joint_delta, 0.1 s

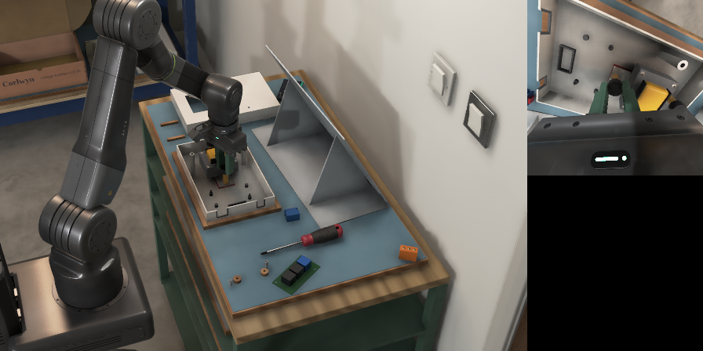R joints -39 38 96 0 46 -167, 447 233 82, -1 -1 -100, -44 90 0, 21. Torso joints 423. Base. Camera 19 -1194 1370, 26 70 -66, 94 -34 1

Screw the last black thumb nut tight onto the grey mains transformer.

R500499502500498675479 B500500500
